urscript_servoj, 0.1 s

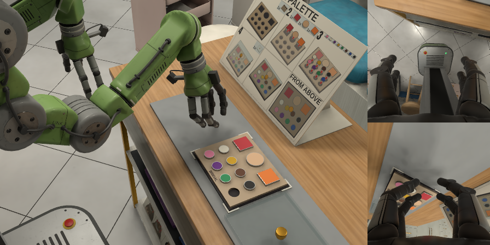R joints -11 -2 39 79 107 138 100, 533 -196 70, 17 -30 -94, 86 52 -1, 34, tips 18 -25 146, 18 25 147, -18 25 146, -18 -25 147. L joints -26 -57 81 93 109 160 -135, 305 89 110, 0 0 -100, 0 -100 0, 126, tips 18 74 147, 18 -74 147, -18 -74 147, -18 74 147. Torso joints 659. Base. Camera 44 -822 803, 39 61 -69, 84 -55 -2
servoj([-0.1866, -0.0321, 0.6808, 1.3742, 1.8758, 2.4043, 1.7386]) # right
rq_move(186) # right
set_thumb([0.018, -0.025, 0.146]) # right
set_index([0.018, 0.025, 0.147]) # right
set_middle([-0.018, 0.025, 0.146]) # right
set_ring([-0.018, -0.025, 0.147]) # right
servoj([-0.4514, -0.9909, 1.4127, 1.6233, 1.9008, 2.8010, -2.3596]) # left
rq_move(0) # left
set_thumb([0.018, 0.074, 0.147]) # left
set_index([0.018, -0.074, 0.147]) # left
set_middle([-0.018, -0.074, 0.147]) # left
set_ring([-0.018, 0.074, 0.147]) # left
set_torso([0.659])
set_base([0.000, 0.000, 0.0000])

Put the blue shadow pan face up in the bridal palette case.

servoj([-0.2876, 0.0963, 0.6175, 1.2793, 1.8731, 2.4028, 1.8422]) # right
rq_move(185) # right
set_ring([-0.018, -0.024, 0.147]) # right
servoj([-0.4501, -0.9907, 1.4122, 1.6233, 1.9021, 2.8011, -2.3603]) # left
set_base([0.000, 0.000, 0.0002])
